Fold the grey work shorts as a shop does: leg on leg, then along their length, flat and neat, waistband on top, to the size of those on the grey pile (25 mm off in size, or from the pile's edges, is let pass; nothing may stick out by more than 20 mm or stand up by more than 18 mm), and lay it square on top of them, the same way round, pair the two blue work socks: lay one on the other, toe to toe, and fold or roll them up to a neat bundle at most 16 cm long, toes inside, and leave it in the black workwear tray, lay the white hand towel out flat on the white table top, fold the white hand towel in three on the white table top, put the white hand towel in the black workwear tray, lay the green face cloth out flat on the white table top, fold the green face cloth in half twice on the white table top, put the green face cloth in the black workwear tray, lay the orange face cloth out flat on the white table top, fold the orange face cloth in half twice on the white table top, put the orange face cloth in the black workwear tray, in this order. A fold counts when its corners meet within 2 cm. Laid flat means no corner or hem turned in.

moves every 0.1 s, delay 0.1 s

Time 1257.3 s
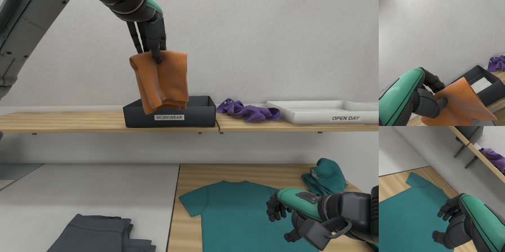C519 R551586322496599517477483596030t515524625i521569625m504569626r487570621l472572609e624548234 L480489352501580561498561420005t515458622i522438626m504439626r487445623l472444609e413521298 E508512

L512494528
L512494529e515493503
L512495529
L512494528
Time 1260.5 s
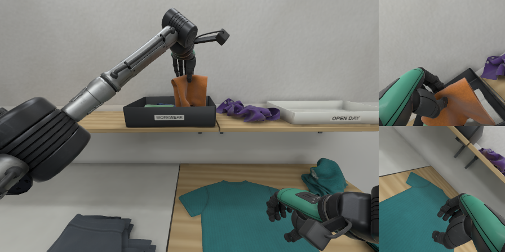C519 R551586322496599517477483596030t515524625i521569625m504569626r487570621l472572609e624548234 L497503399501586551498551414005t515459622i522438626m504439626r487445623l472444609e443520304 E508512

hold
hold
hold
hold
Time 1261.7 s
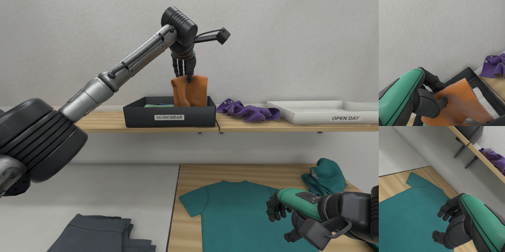C519 R551586322496599517477483596030t515524625i521569625m504569626r487570621l472572609e624548234 L497503397501587550498550413005t515459622i522438626m504439626r487445623l472444609e441521304 E508512

L500507501
L500508502
L500507503
L500508505
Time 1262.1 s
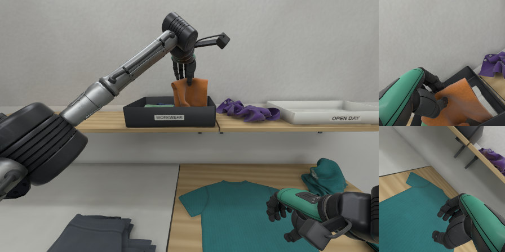C519 R551586322496599517477483596030t515524625i521569625m504569626r487570621l472572609e624548234 L497506398501587550498550413005t515459622i522438626m504439626r487445623l472444609e441522305 E508512

L500510508501500500500
L500510510502500500500
L500510511503500500500
L500511513
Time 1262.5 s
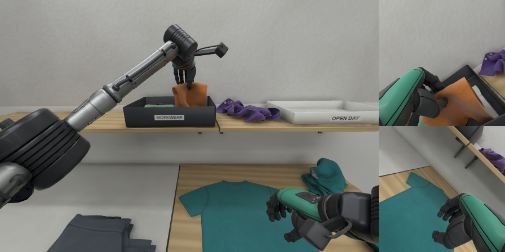C519 R551586322496599517477483596030t515524625i521569625m504569626r487570621l472572609e624548234 L497510402501586552498552414005t515459622i522438626m504439626r487445623l472444609e441524305 E508512

L500513515
L500514516
L500513516
L500513514
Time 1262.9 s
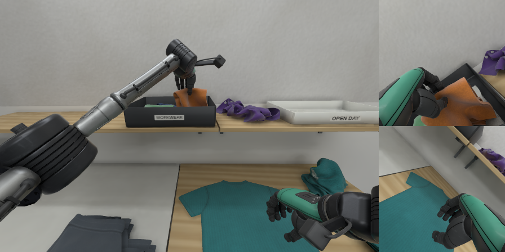C519 R551586322496599517477483596030t515524625i521569625m504569626r487570621l472572609e624548234 L497516408501585552498552415005t515459622i522438626m504439626r487445623l472444609e443527306 E508512

L500513513
L500513513
L499511512
L500507507
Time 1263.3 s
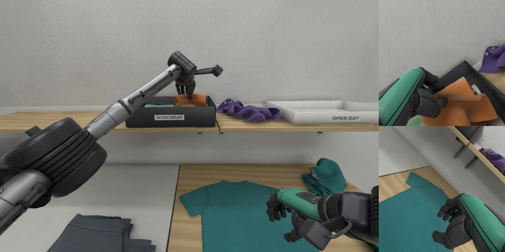C519 R551586322496599517477483596030t515524625i521569625m504569626r487570621l472572609e624548234 L497522414501585552498552415005t515459622i522438626m504439626r487445623l472444609e447528306 E508512

hold
hold
hold
hold
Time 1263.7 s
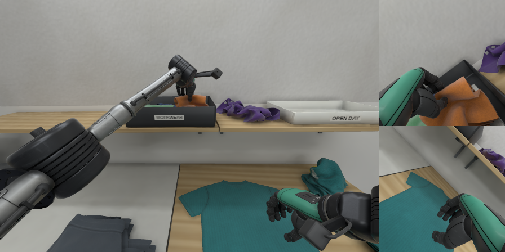C519 R551586322496599517477483596030t515524625i521569625m504569626r487570621l472572609e624548234 L497523416501585553498553415005t515459622i522438626m504439626r487445623l472444609e448529306 E508512

L500489497
L500478494
L501473492
L501474492
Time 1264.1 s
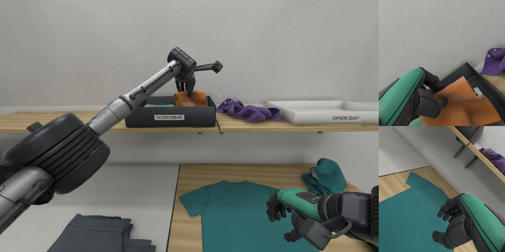C519 R551586322496599517477483596030t515524625i521569625m504569626r487570621l472572609e624548234 L497517414501585553498553415005t515459622i522438626m504439626r487445623l472444609e449526305 E508512

L500472491501499500500
L500469489
L500468487501500500500e502483494
L500468486501500500500e501482493
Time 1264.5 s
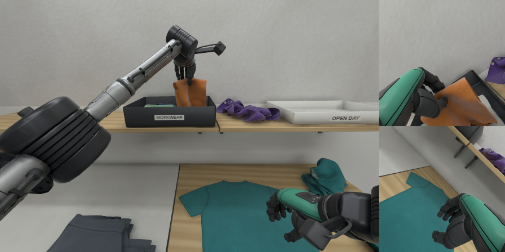C519 R551586322496599517477483596030t515524625i521569625m504569626r487570621l472572609e624548234 L497505410501585553498553415005t515459622i522438626m504439626r487445623l472444609e452520303 E508512

L499470486
L499472484
L499474484499500500500
L499475484498500500500
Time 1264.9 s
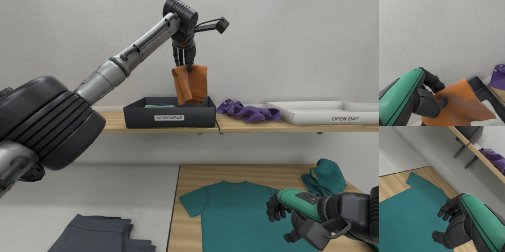C519 R551586322496599517477483596030t515524625i521569625m504569626r487570621l472572609e624548234 L497493403501584554498554416005t515459622i522438626m504439626r487445623l472444609e452513301 E508512

L500483479497500500500
L500491474496500500500
L498496472496500500500
L498497473496500500500
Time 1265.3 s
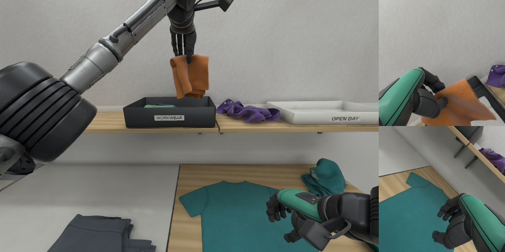C519 R551586322496599517477483596030t515524625i521569625m504569626r487570621l472572609e624548234 L497486394501587550498550413005t515459622i522438626m504439626r487445623l472444609e450510300 E508512

L498502476495500500500
L500506480495500500500e489501501
L500508482496500500500e487502501
L499508483496500500500
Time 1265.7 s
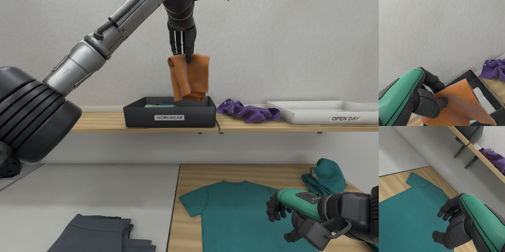C519 R551586322496599517477483596030t515524625i521569625m504569626r487570621l472572609e624548234 L497487384501589545498545411005t515459622i522439626m504439626r487445622l472444609e444511300 E508512

L499511489497500500500
L499516496
L500519499498500500500
L500517499
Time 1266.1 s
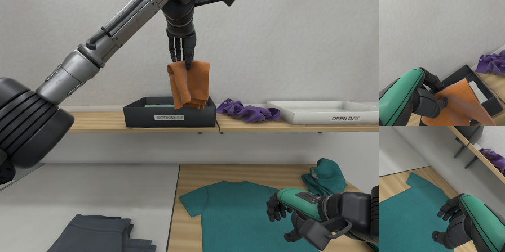C519 R551586322496599517477483596030t515524625i521569625m504569626r487570621l472572609e624548234 L496493380501591542498542409005t515459622i522439626m504439626r487446622l472444609e440514302 E508512

L500510499
hold
L500499499499500501500
hold
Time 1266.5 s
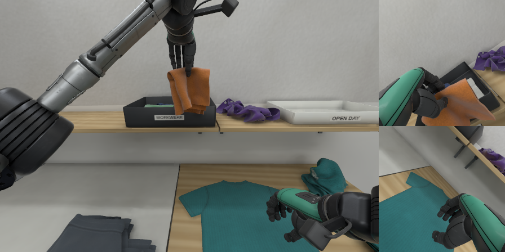C519 R551586322496599517477483596030t515524625i521569625m504569626r487570621l472572609e624548234 L496497379501591541498541409005t515459622i522439626m504439626r487446622l472444609e438517303 E508512

L500500500500500500500
L500500500
hold
hold
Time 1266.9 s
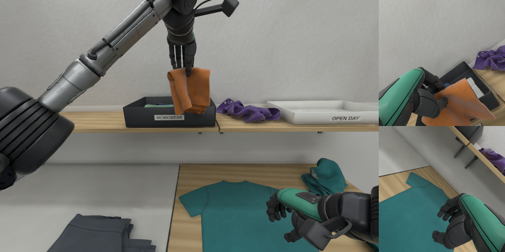C519 R551586322496599517477483596030t515524625i521569625m504569626r487570621l472572609e624548234 L496497379501591541498541409005t515459622i522439626m504439626r487446622l472444609e438517303 E508512

hold
hold
hold
hold
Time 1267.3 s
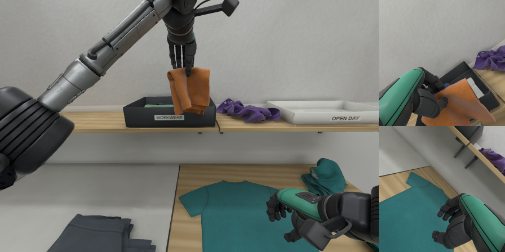C519 R551586322496599517477483596030t515524625i521569625m504569626r487570621l472572609e624548234 L496497379501591541498541409005t515459622i522439626m504439626r487446622l472444609e438517303 E508512

hold
hold
hold
L498507504
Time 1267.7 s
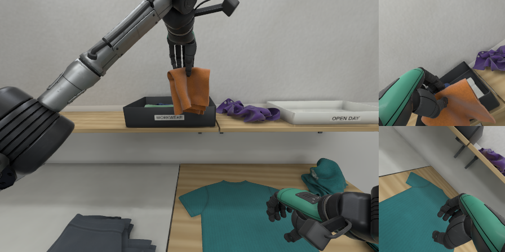C519 R551586322496599517477483596030t515524625i521569625m504569626r487570621l472572609e624548234 L496497379501591541498541409005t515459622i522439626m504439626r487446622l472444609e438517303 E508512

L497513508499500500500
L496516510
L497516510499500499500
L498516512
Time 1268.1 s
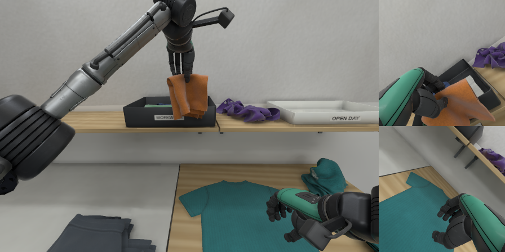C519 R551586322496599517477483596030t515524625i521569625m504569626r487570621l472572609e624548234 L495503383501592540498540408005t515459622i522439626m504439626r487446622l472444609e437519304 E508512

L499514514499500500500
L500514516
L501514516499500500500
L502514517
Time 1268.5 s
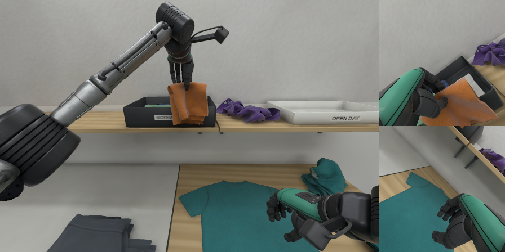C519 R551586322496599517477483596030t515524625i521569625m504569626r487570621l472572609e624548234 L495509389501592538498538408005t515459622i522439626m504439626r487446622l472444609e438523305 E508512

L502513519501500500500
L501513519
L502513519502499500500
L502511519503499500500
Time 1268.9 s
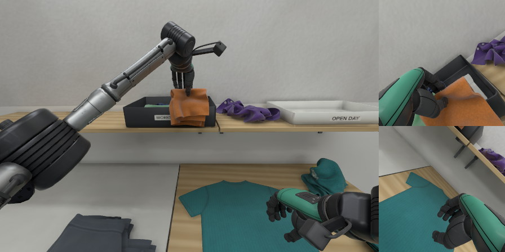C519 R551586322496599517477483596030t515524625i521569625m504569626r487570621l472572609e624548234 L496515397501592538498538408005t515459622i522439626m504439626r487446622l472444609e441525306 E508512

L502509518503500500500
L502508518504500500500
L502507517504500500500
L501504510
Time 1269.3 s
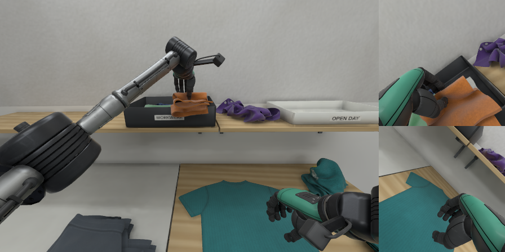C519 R551586322496599517477483596030t515524625i521569625m504569626r487570621l472572609e624548234 L497520406501591542498542409005t515459622i522439626m504439626r487446622l472444609e445526306 E508512

L500501503
hold
hold
hold
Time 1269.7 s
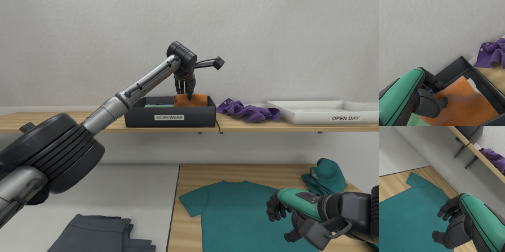C519 R551586322496599517477483596030t515524625i521569625m504569626r487570621l472572609e624548234 L497520407501590543498544410005t515459622i522439626m504439626r487446622l472444609e447526306 E508512

hold
L500499500
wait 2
L500499499
hold
L500500500501500500500
L500502505502500500500
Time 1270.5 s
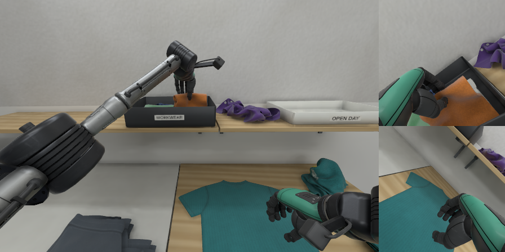C519 R551586322496599517477483596030t515524625i521569625m504569626r487570621l472572609e624548234 L497520407501590544498544410005t515459622i522439626m504439626r487446622l472444609e447526306 E508512

L501505510503500500500
L502507512504501500500
L501508513504501500500
L500507512503500500500
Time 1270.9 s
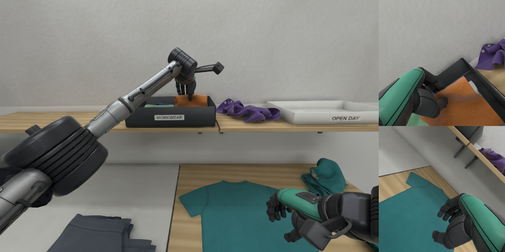C519 R551586322496599517477483596030t515524625i521569625m504569626r487570621l472572609e624548234 L497522412501588548497548412005t515459622i522439626m504439626r487446622l472444609e448528306 E508512

L500507510503500499500
L500507509503500499500
L500507509503500500500
L501507508503500500500
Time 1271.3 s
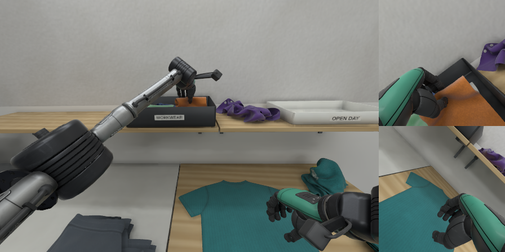C519 R551586322496599517477483596030t515524625i521569625m504569626r487570621l472572609e624548234 L497526417502586551498551414005t515459622i522439626m504439626r487446622l472444609e450529306 E508512

L500507507
L500506507502499500500
L500505506503500500500
L500503504
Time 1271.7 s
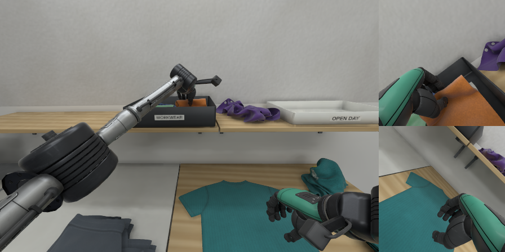C519 R551586322496599517477483596030t515524625i521569625m504569626r487570621l472572609e624548234 L497529420501584554498554416005t515459622i522438626m504439626r487446622l472444609e452530306 E508512

hold
hold
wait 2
L501501503502499500500
L501501506504499500500
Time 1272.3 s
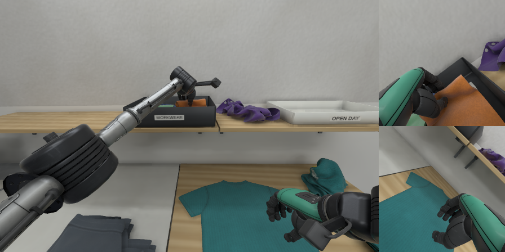C519 R551586322496599517477483596030t515524625i521569625m504569626r487570621l472572609e624548234 L497529421502584555498555416005t515459622i522438626m504439626r487446622l472444609e452531306 E508512

L501501507
L500501506503500500500
L500500505503500500500
L500501504503500500500
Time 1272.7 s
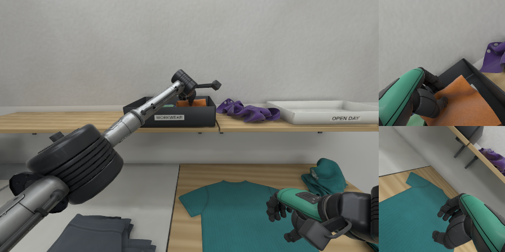C519 R551586322496599517477483596030t515524625i521569625m504569626r487570621l472572609e624548234 L498530423501581558498558419005t515458622i522438626m504439626r487446622l472444609e454531306 E508512

L500500502
L499500501
hold
hold
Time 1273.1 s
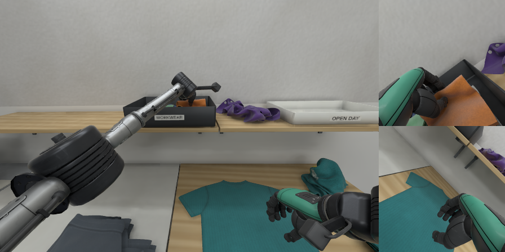C519 R551586322496599517477483596030t515524625i521569625m504569626r487570621l472572609e624548234 L498530425501580560498560420005t515458622i522438626m504439626r487446622l472444609e454531306 E508512

L500491497
L500483494
L499479490e492490501
L499479487
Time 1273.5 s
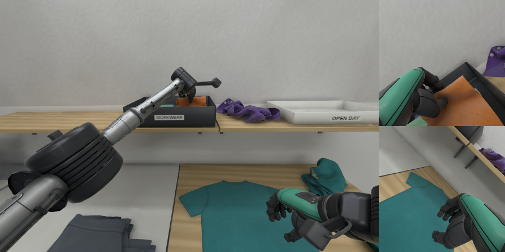C519 R551586322496599517477483596030t515524625i521569625m504569626r487570621l472572609e624548234 L498525423501580560498560420005t515458622i522438626m504439626r487446622l472444609e454530306 E508512

L499483487
L500487489
L499490490
L500491490
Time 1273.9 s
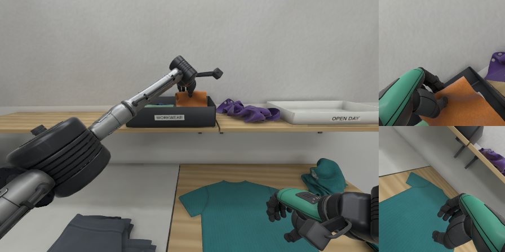C519 R551586322496599517477483596030t515524625i521569625m504569626r487570621l472572609e624548234 L497519418501580561498561420005t515458622i522438626m504439626r487446622l472444609e449528306 E508512

L499494494
hold
hold
hold
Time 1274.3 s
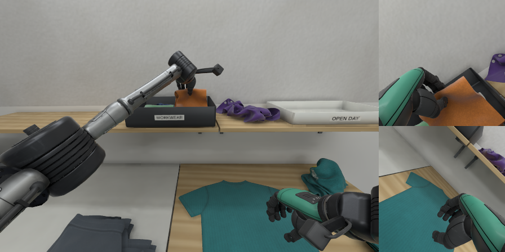C519 R551586322496599517477483596030t515524625i521569625m504569626r487570621l472572609e624548234 L497517416501580560498560420005t515458622i522438626m504439626r487446622l472444609e447528306 E508512

hold
L500500498501502502500
L499500496502504504500
L498500497502504504500
L498500498501503503500
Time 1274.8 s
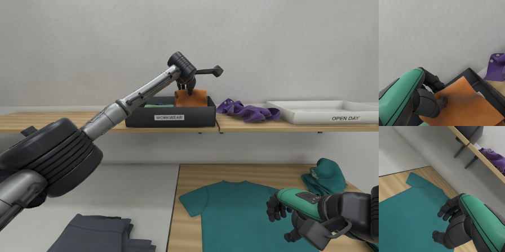C519 R551586322496599517477483596030t515524625i521569625m504569626r487570621l472572609e624548234 L497517415501579561494561421005t515458622i522438626m504439626r487446622l472444609e444529306 E508512

L499500498501503503500
L499501498
L500500498501501501500
hold
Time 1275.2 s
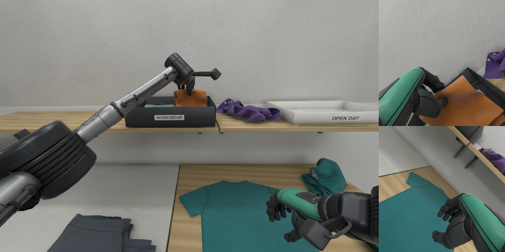C519 R551586322496599517477483596030t515524625i521569625m504569626r487570621l472572609e624548234 L497517414500578563488562423005t515458622i522438626m504439626r487446622l472444609e442530307 E508512

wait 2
L500500500
hold
L500496497498499500500
L501491492495498499500
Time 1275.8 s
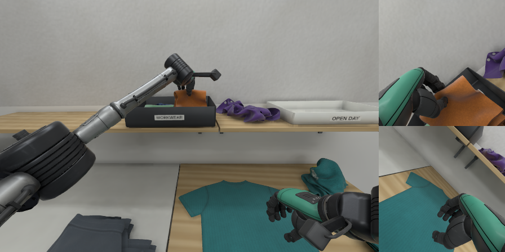C519 R551586322496599517477483596030t515524625i521569625m504569626r487570621l472572609e624548234 L496517414500578563488562423005t515458622i522438626m504439626r487446622l472444609e441530307 E508512

L502488489493497498500
L502490490493497498500
L501492491494498499500
L501493492494498499500
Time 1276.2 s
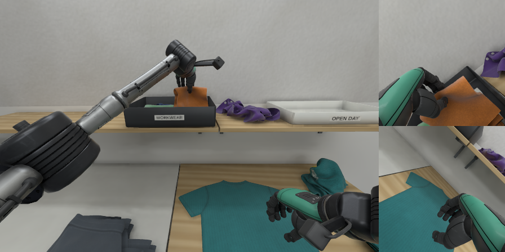C519 R551586322496599517477483596030t515524625i521569625m504569626r487570621l472572609e624548234 L497513410500584555492555417005t515459622i522438626m504439626r487446622l472444609e445526306 E508512

L500495494495498499500
hold
L500498499
L499499500
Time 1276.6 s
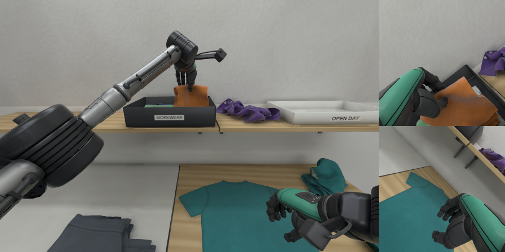C519 R551586322496599517477483596030t515524625i521569625m504569626r487570621l472572609e624548234 L497512408500587550494550414005t515459622i522438626m504439626r487446622l472444609e447523305 E508512

hold
hold
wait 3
L497499497
L494499495499499499500
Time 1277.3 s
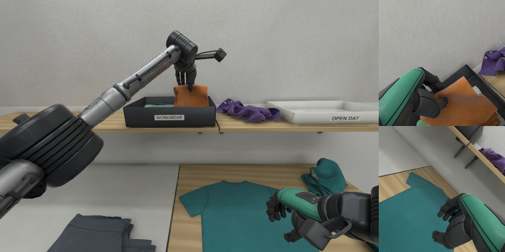C519 R551586322496599517477483596030t515524625i521569625m504569626r487570621l472572609e624548234 L497512408499587550494550414005t515459622i522438626m504439626r487446622l472444609e447523305 E508512

L492499494
L493498494499499499500
L493499495498499499500
L492499495498499499500
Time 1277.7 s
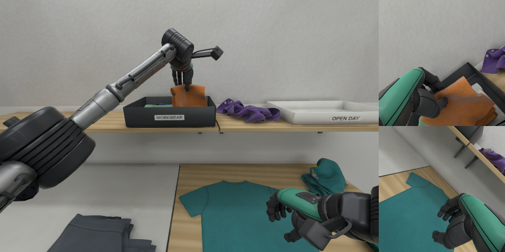C519 R551586322496599517477483596030t515524625i521569625m504569626r487570621l472572609e624548234 L494511405500587549496549413005t515459622i522439626m504439626r487446622l472444609e443524305 E508512

L491499494
L492499494499500499500
L495499497
hold
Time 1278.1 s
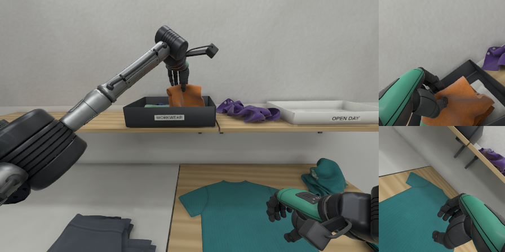C519 R551586322496599517477483596030t515524625i521569625m504569626r487570621l472572609e624548234 L491511403501588547498547412005t515459622i522439626m504439626r487446622l472444609e439525305 E508512

hold
hold
hold
hold
